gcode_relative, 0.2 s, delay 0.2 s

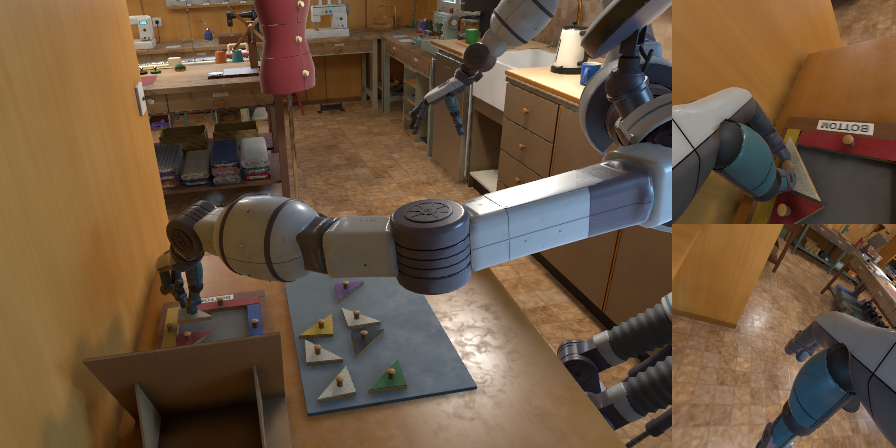R 560 -546 225, 0 0 -100, 100 0 0, 119, tips 21 -14 152, 30 130 154, 6 130 155. L 1017 321 77, -1 -1 -100, -92 40 0, 3, tips 21 -40 153, 24 -72 155, 9 -54 89. Base. Camera 433 1197 738, 24 -87 -44, -97 -25 -4

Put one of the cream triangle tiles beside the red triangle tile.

T2 G91 G1 X0.3 Y-0.6 Z0.2 A0.0 B0.0 C0.0 S0.0
